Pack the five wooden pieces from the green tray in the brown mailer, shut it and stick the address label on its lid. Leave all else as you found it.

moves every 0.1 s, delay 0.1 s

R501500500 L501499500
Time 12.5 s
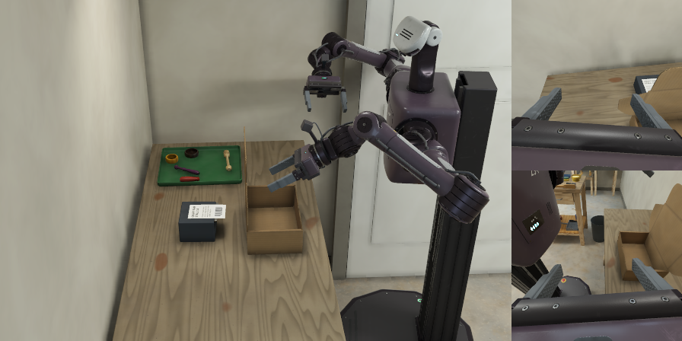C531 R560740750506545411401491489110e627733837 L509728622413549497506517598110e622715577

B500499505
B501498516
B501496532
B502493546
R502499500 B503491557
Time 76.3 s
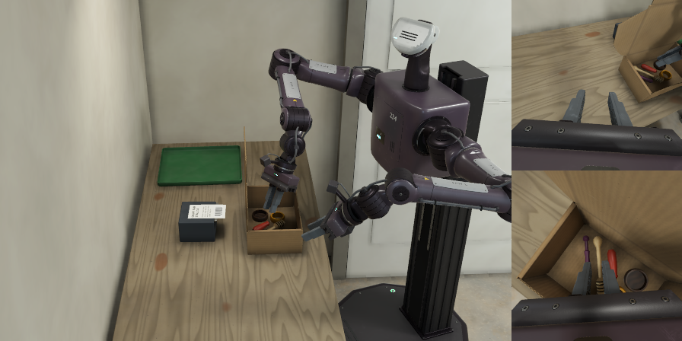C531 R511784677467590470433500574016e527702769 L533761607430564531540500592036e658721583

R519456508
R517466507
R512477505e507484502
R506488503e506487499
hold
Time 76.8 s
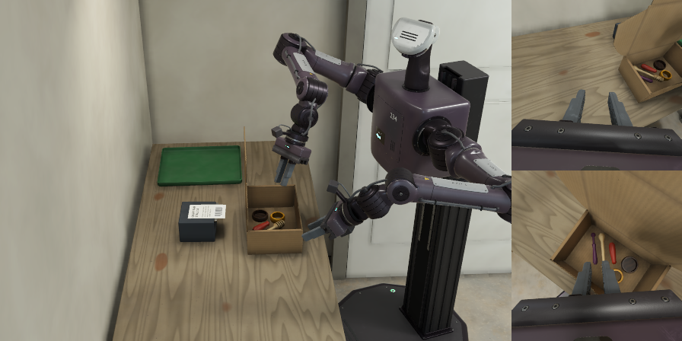C531 R519765680467590470433500574016e531692772 L533760607430564531540500592036e658721583

hold
R500500501
B500501499
B497507491
B492519476
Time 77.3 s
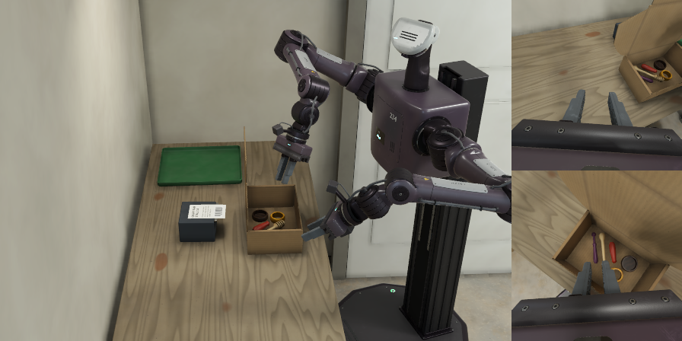C531 R519765680467590471433500574016e531692772 L533761607430564531540500592036e658721583

B488532459
L504499498500500500500 B484542445
B482549437
B481551435
B483549438
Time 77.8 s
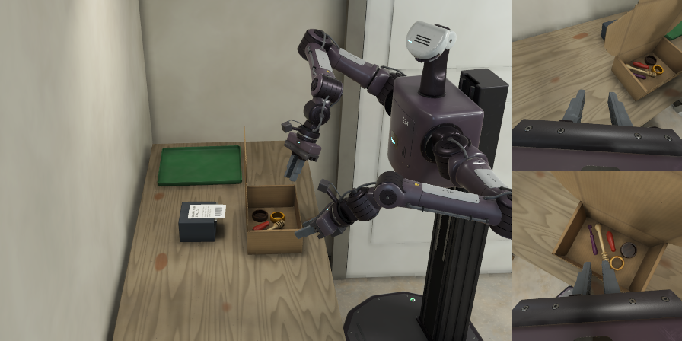C531 R527765683463590476446500584016e554692772 L529760610436564542555500584036e648721565

B485543445
R499500503500500500500 B488533456
B492521472
B497508489
hold
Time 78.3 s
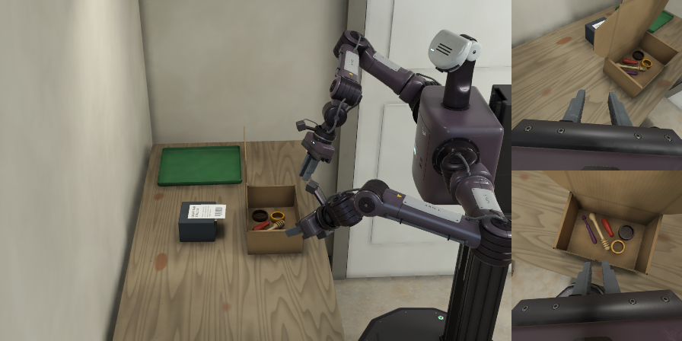C531 R536765685459590484464500593016e580692768 L524761612445564554570500572036e631722546

hold
hold
hold
hold
hold
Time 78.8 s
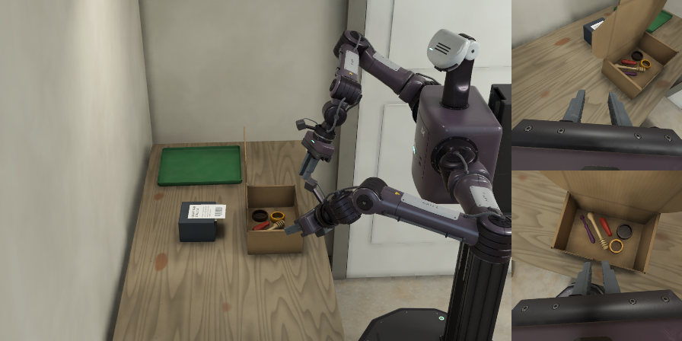C531 R536765686459590484463500593016e579692768 L524760613445564553570500572036e632721547

hold
hold
R492495510500495500520 L497493510496502501508
R483489519501489499500 L493486518491505501500
R476486528502485498500 L489481525487507502500
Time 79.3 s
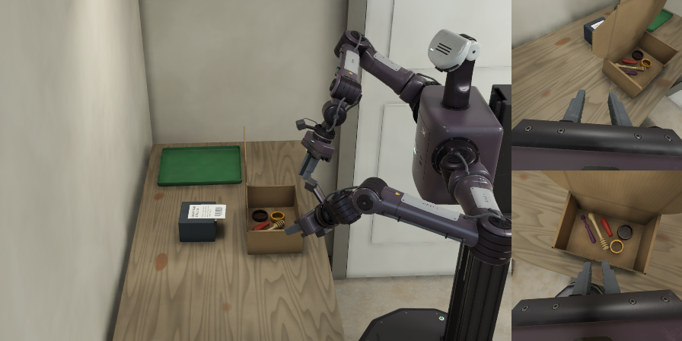C531 R533764688460590482458499591016e582693772 L523759615446566552571503570036e626723547

R472485532502483498500 L487479529486508502500
R471483533502482498500 L486478530485508502500
R471483532502482499500 L487477529485508502500e442494521
R472483532502481499500e502501503 L488477529485509502500e449481525
R473483533502481498500e501493495 L487477529485509503500e454472527
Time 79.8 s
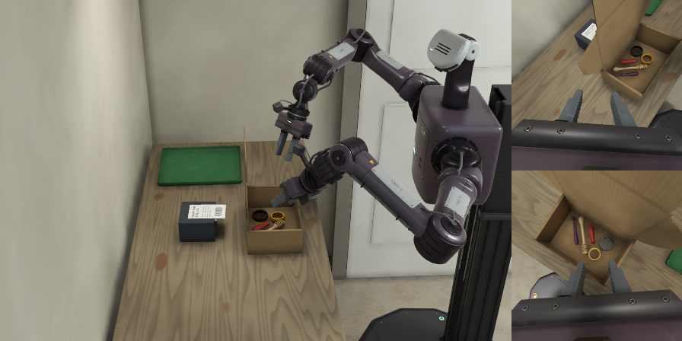C531 R518755705471592474431498572036e587694780 L516747630450576541580524555044e596722557

R472483533502482498500 L487477529485508503500e461467530
R471482532502482499500 L487477529485508502500e467460533
R472484532502482499500e490482471 L486477529485508502500e474455536
R472486532503482499500e487482460 L486477528485508502500e479454538
R472491530503482499500e479491450 L487477527485508503500e485456542
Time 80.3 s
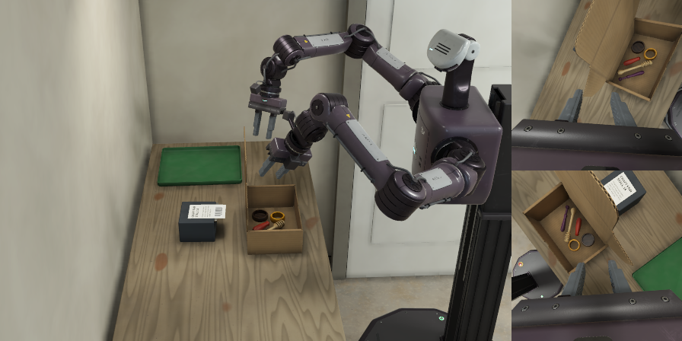C531 R502747724485594470410500544036e584685768 L507735647452584526586540531044e581700576

R474498525502484499500e474502445 L487476528485509503500e489458545
R483508511501490500500 L487477528486508502500e493461548
R493517499 L487480526487507502500e497465548
R500514498500499501500 L489491519491505502500e499477536
L490502511495503502500e499489522
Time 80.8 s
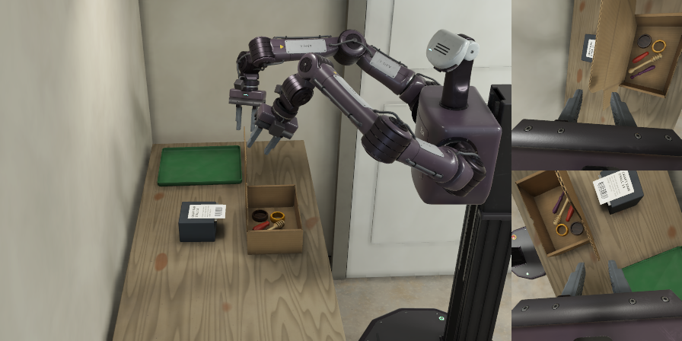C531 R492750731492595470403500526036e576687755 L500724661451586510587549506044e578679599

L494504503e498497511
hold
L501500498500500500500
R502500499
hold
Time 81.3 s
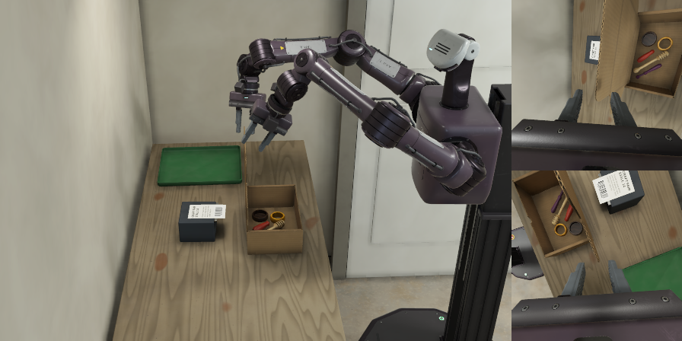C531 R492750731492595470403500526036e576687755 L497725663450586508587550503044e579678602

hold
L502500499
R503500499 L502500499
hold
hold
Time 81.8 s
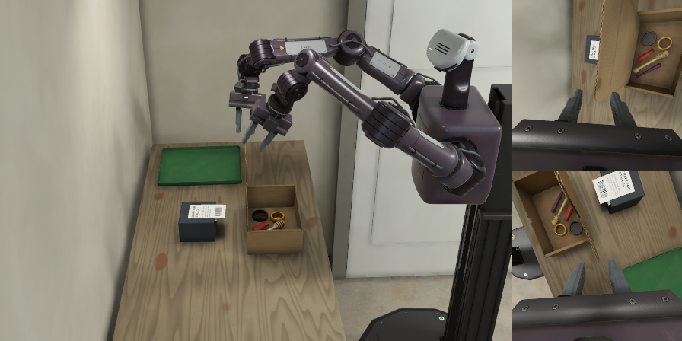C531 R492751731492595470403500526036e577688756 L497725663450586508587550503044e579678602

hold
R501511495500496500500 L498508501e499501502
R500524491500493500500 L495517501e499501503
R500530489500490500500 L494520501500500501500e499500503
R500529489500489501488 L495519502e499500503
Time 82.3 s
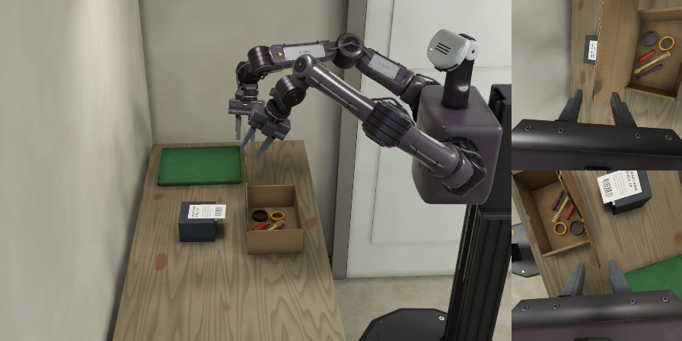C531 R491759728495595469401500516036e574691755 L495732664450586508586550503044e579678602

R502521492500490501500 L499519502e496504501
R504512495500491500464 L502519501500501500494e495507499
R504505497 L507517501
L512515501500500500460
R502499500500500501500 L509509500500500500460
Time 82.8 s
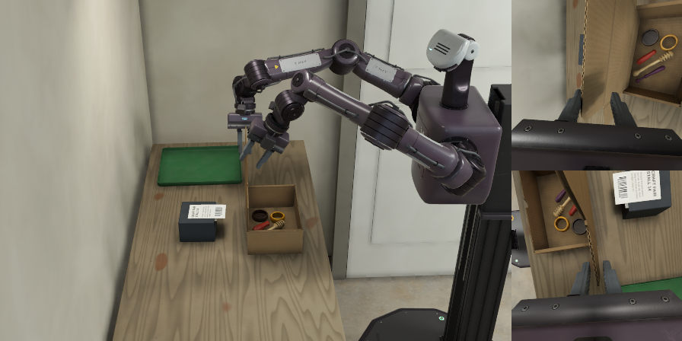C531 R491766726499595469400500504012e572694753 L496741665449586508586551503044e578679601

L504503500500500500461
hold
hold
hold
hold
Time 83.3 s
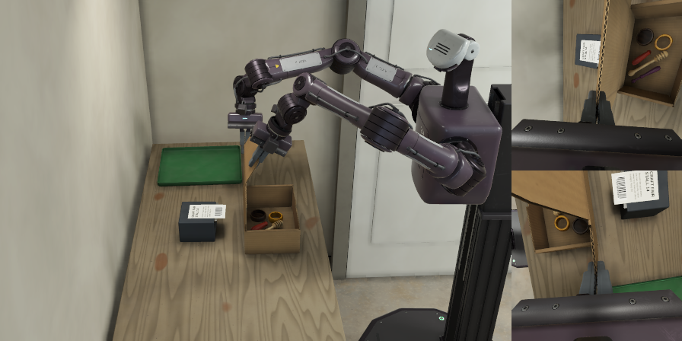C531 R491766726497595469400498503002e573694754 L497743665450586509587550503002e578680600

hold
L502499500500500502500
L504501500500500507500
L506503500499500513500
L507504499499500518500
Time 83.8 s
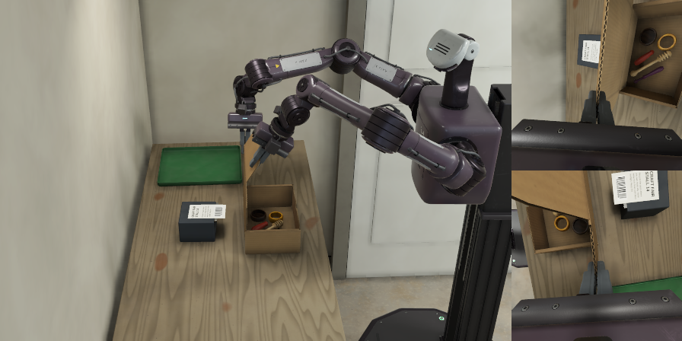C531 R491766726497595469400498503002e573694754 L498743665442581508581558503002e579680597

L507504499499500521500
L507505500499500522500
L506506500498500521500
L505506500498500521500
L504506500498500521500
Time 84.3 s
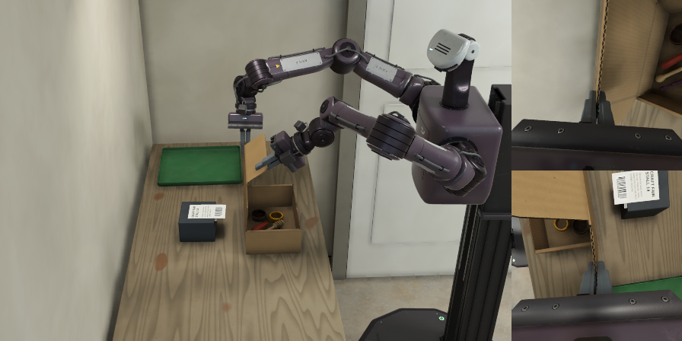C531 R491766726497595469400498503002e573694754 L501746665416554507555584502002e580682593

L504507500498500521500
L503507500498500521500
L503507499498500521500
L502507499499500520500
L502505500499500516500
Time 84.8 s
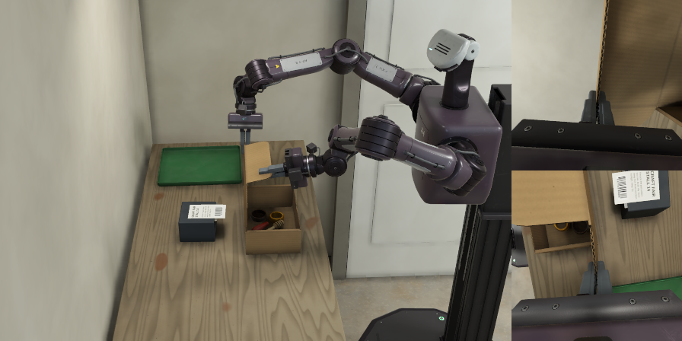C531 R491766726497595469400498503002e573694754 L503750665401513507513599501002e572688601

L502503500499500510526
L502499500500500499500e502492507
L501496499500499488500
L501493499501499480500
L500492499501499477500
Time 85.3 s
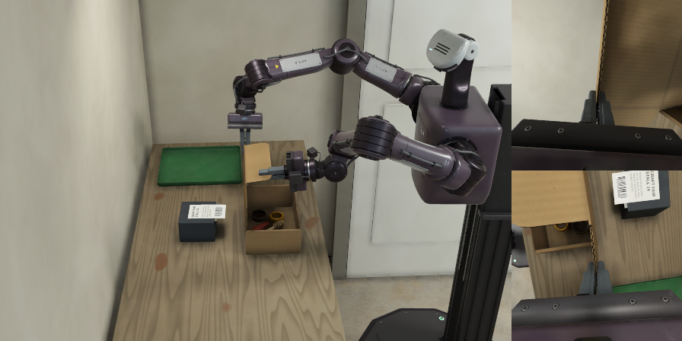C531 R491766726498595469400499503002e573694754 L502749665403522507522598501015e575684600

L499491500501500477500
L498492500501500476500
L500490500502500476500e510493491
L504487499502500478508
L516478494502500482500
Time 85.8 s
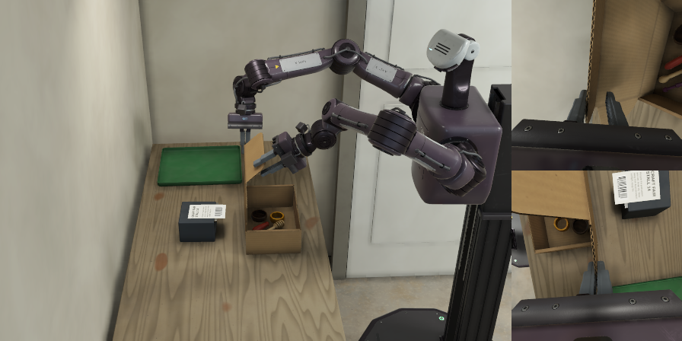C531 R491766726498595469400499503002e573694754 L502744665421561507561579502036e582679593

L524472487503499485500
L514482474506497483500
L498497463509495480500
L488505458510494478500
L486506457510495478500
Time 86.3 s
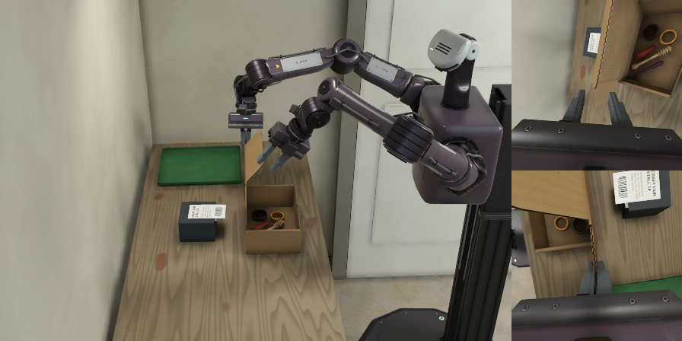C531 R491766726498595469400499504002e572694753 L505737650447584512584552515036e588681583

L488505460510495479500
L489505464510494480500
L489514477510494480500
L489524492509495481500
L491526503507496485500
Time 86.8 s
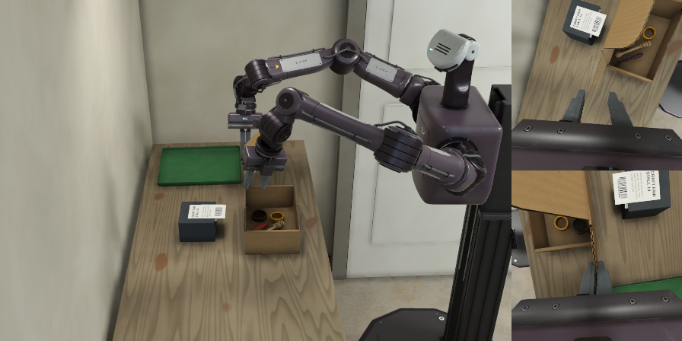C531 R491766725498595469400499504002e573694754 L498743634478594525595515529036e583685584

L495521509504497490500
L499511507
L501503503500500499500
L502499500
hold
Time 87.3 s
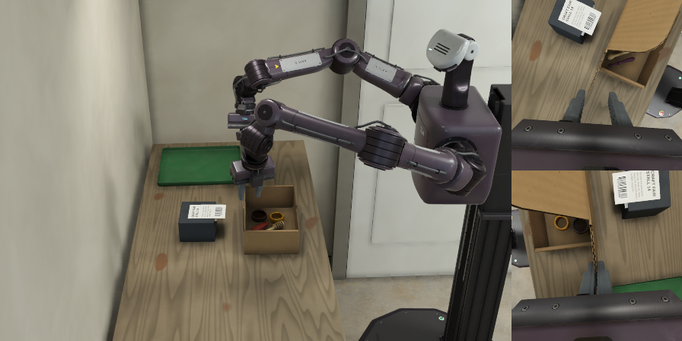C531 R491766726498595469400499504002e573694754 L495750637489595529595501532036e575689593

L501501500
L496509503500504501500
L491518507500508501500
L492527510500511501500
L496530511500513501488
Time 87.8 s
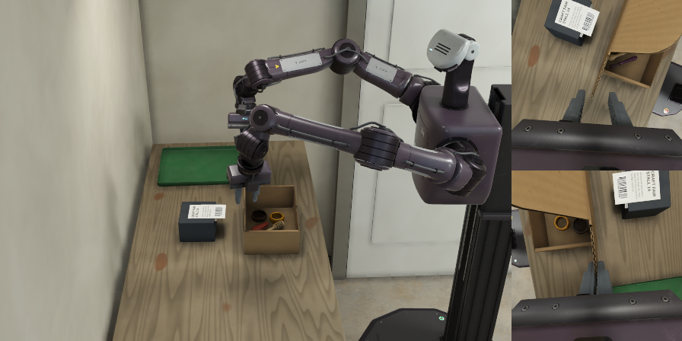C531 R491766726498595469400499504002e573694754 L492758639492595530598502522036e572692596

L501524508500512500500
L503514505500509500500
L503506503500505500500
hold
hold
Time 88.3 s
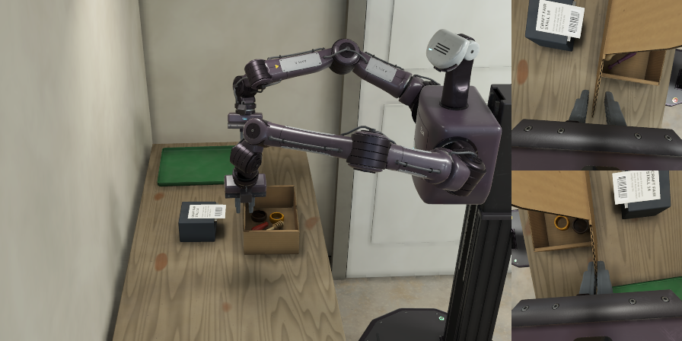C531 R491766726498595469400499504002e573694754 L492766642496595531600501508024e569695599

L502500500500500500476
hold
hold
L502499500
R503499500500501500500 L503499500500499501500
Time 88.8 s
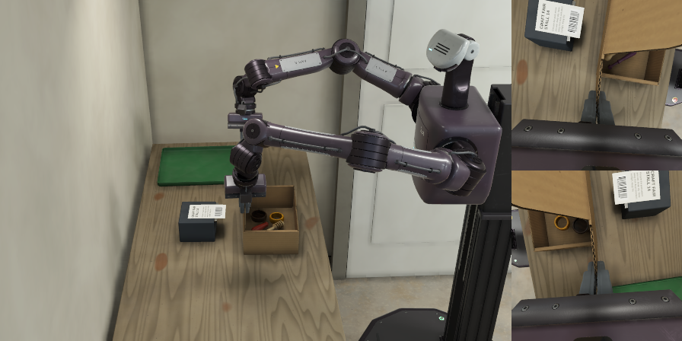C531 R491766726498595469400499503002e573694754 L492766642496595531600501508002e569695599

R504500500500506500500 L505499500500494501500
R507500500499511500500 L507499501500489500500
R509500500499515500500 L509499502500485500500
R509499499499518500500 L510499503501482500500
R509499498499519500500 L509499503501481500500
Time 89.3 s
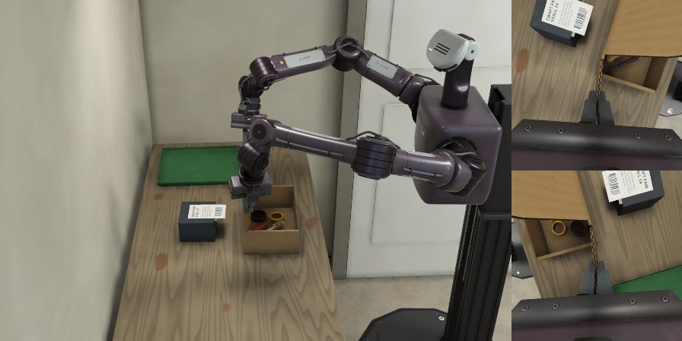C531 R493766725492595470402498522002e575694761 L494766642490595529597502526002e571696593

R509499497499519500500 L508499503501481500500e504502490
R509500497499519499500 L508500504501481500500e503501493
R509499496499519499500 L508499505501481500500
R509499496499519500500 L508499505501481500500
R508499495499519500500 L507499505501481500500
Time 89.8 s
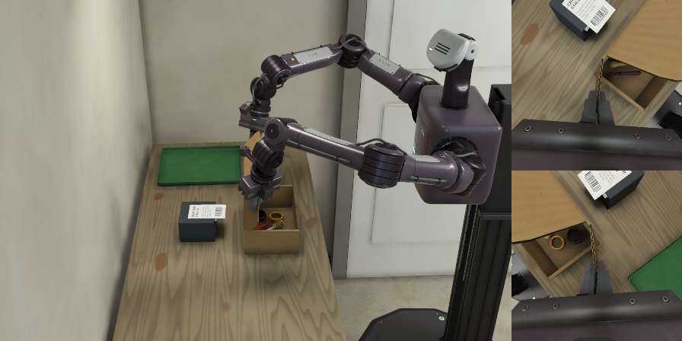C531 R497766724482595474416499555002e580696771 L498766644481595525581501558002e575697586

R507500494499519499500 L507499506500481499500
R507500494500519499500 L507499506500482499500
R507499494500519500500 L506500507501482500500
R507499493500519500500 L506500507501481500500
R506499493500519500500 L505499507500481500500e496496510
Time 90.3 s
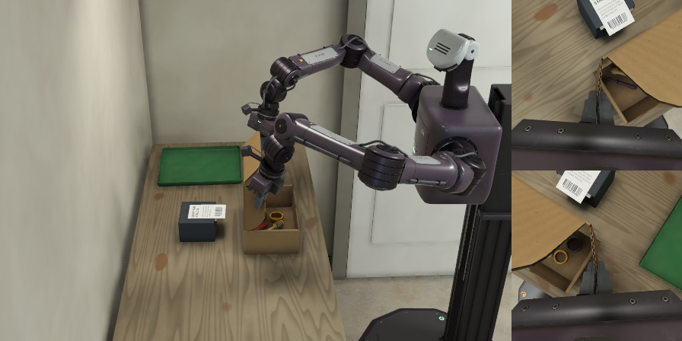C531 R501766721474595482442499581002e581697775 L501766648473595517555501583002e575698585

R505499493500518499500 L505499508500482500500e496490514
R504499493499518499500 L504499508500482500500e495492515
R504499492500519500500e495495488 L503499508500482500500e495491517
R504499491500519500500e495491484 L503499508500481500500e496490519
R504499491500518500500e493497485 L503499508500481500500e496489521
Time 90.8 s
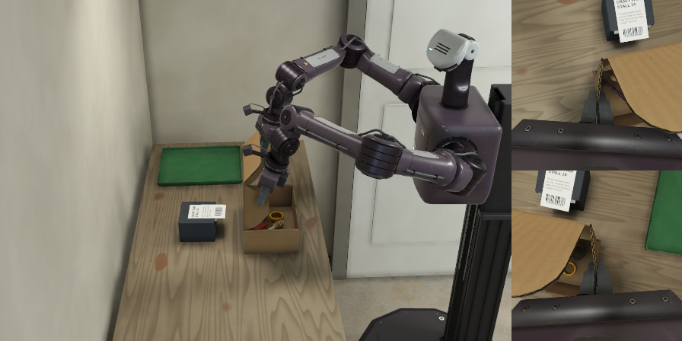C531 R503766716470595493478500598002e579695770 L503766652469595506519500598002e573692593

R504500492500518501500 L503500508500482501500e497490519
R504501493499517503500 L505501508500483504500e497494515
R508503494499514508500 L509504506500487509500
R513506496499510513500 L512506504500492514500
R516509498499505516500 L515509502500496517500
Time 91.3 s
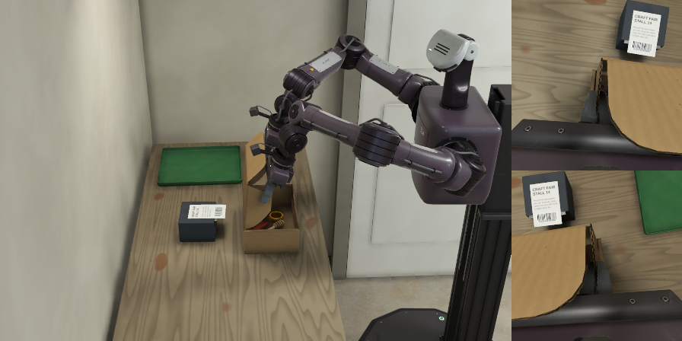C531 R505767713460592501505501600002e578695768 L506767656460592497493500600002e573689597

R516510500499501517500 L515511501500499518500
R514512501500499518500 L514513500499501518500
R513513501500498518500 L513514499498502518500
R512514501501497517500 L512515498498503518500
R511513501502496518500 L511515498498503518500
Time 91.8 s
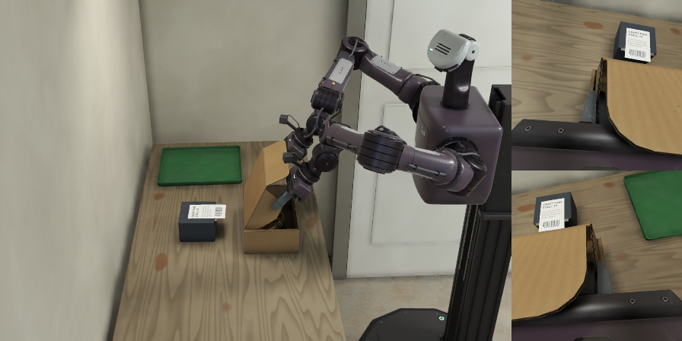C531 R513775713429570501504503600002e583702780 L513774656429570497494498600002e574692592

R510514501502496518500 L510516498497503518500
R509514501501497517500e501512507 L509516498497503517500
R507512501501498514500 L508513499497503514500e486517515
R506508501501499510500 L506510499498502510500e488517514
R504504500501499506500 L504506500499501506500
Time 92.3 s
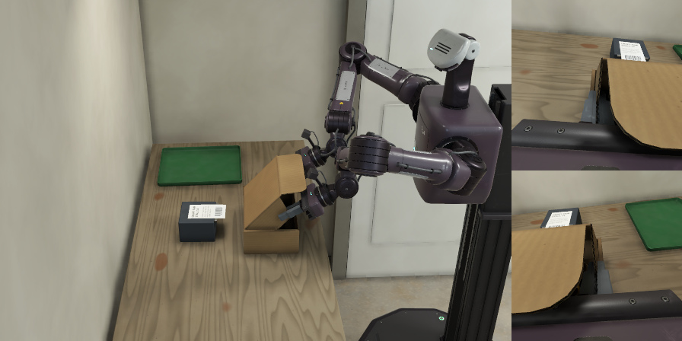C531 R517782714412547499499500600002e584707783 L517781655412547500500500600002e568699599

hold
hold
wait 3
R500498499
R500497498
hold
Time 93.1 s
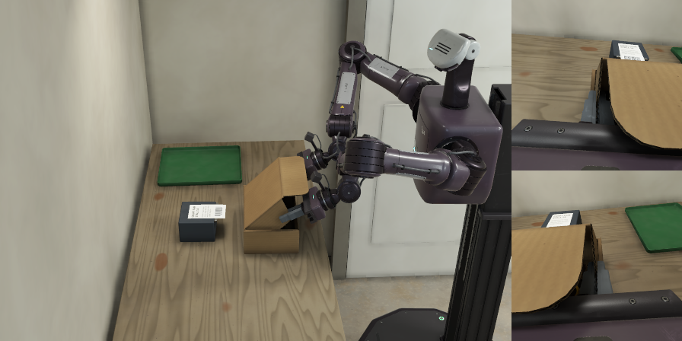C531 R517782714411545499498499600002e584706783 L518782655411545499500501600002e567700600

hold
hold
R501499499500500500521
hold
hold
hold
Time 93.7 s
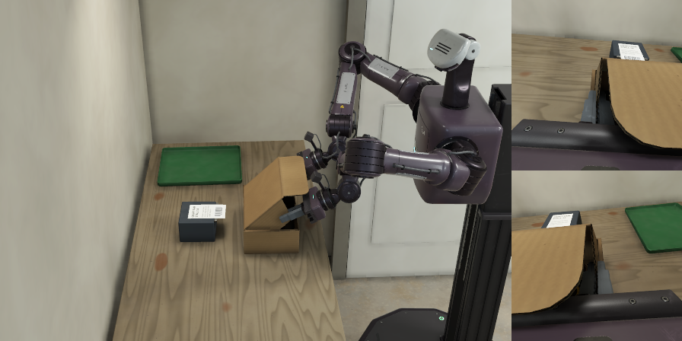C531 R517782713411545499499500600017e584707783 L518782655411545499500501600002e567700600

hold
hold
R506497499500500499500
R515492499500500498500
R522489500500500496500
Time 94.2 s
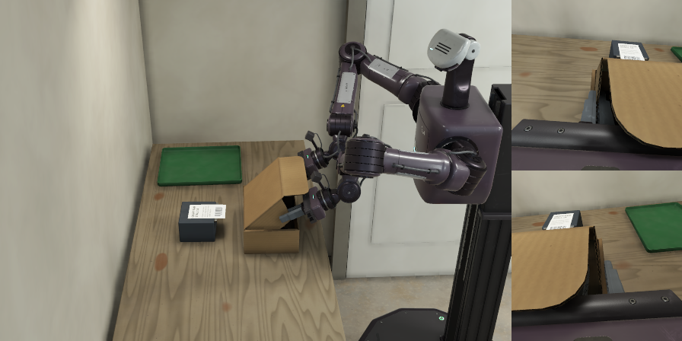C531 R520781713412547499498500600023e585708784 L518782655411545499500501600002e567700601

R525487501500500494500
R521489508501499494500
R512493521503497497500
R505492529505492500525
R502485530507487501500
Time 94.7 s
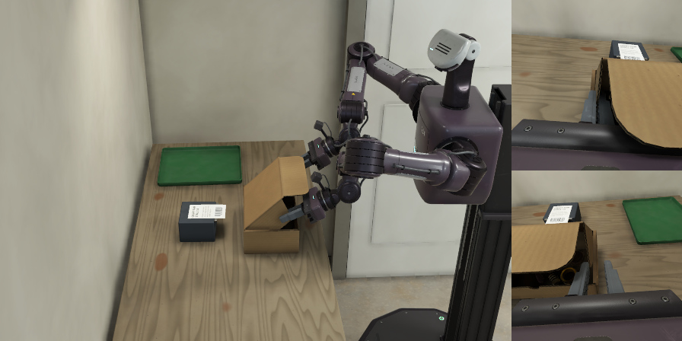C531 R528776719415553497494497600023e592710791 L518782655411545500500501600002e567700600

R501475525508483502500
R499464511511478503500
R497456498514474503500
R496454492515473502500
R497457488515473502500
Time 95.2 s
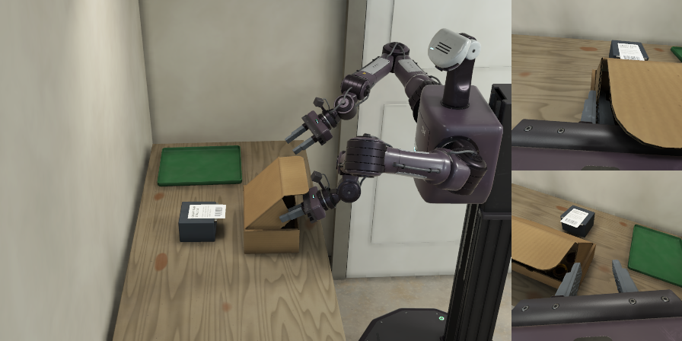C531 R527756727420554472453474584048e626716808 L518782655411545500500501600002e567700600

R497464480515473502500
R498473469514474502500
R498485454513475502500e466467483
R499495443513476502500e459463476
R500501439513477502500e455467469
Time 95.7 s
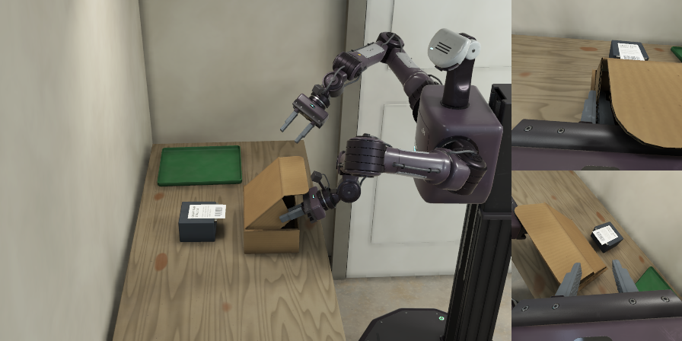C531 R525744707438562452422454542048e612701801 L518782655411545499500501600002e567700600

R500504439512478502500e456472465
R500505441511479502500e459475460 L501500499
R500506444510481502500e462480458
R500510453506487502500e469488463
R500515465503493501500
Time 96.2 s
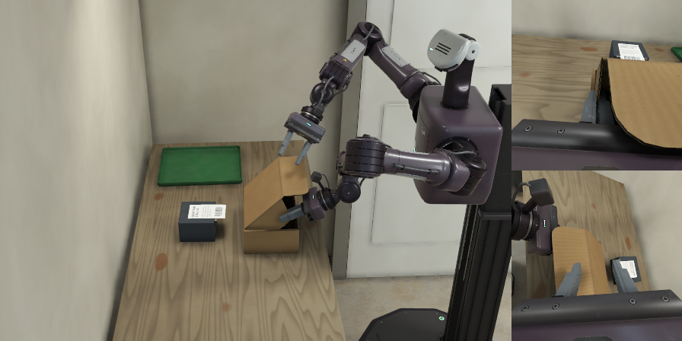C531 R524748676455570445415447502048e590689780 L517782655411545500500501600002e567700600

R500516476
R500514485500499500500 L502500501500500500521
R500507493
hold
hold
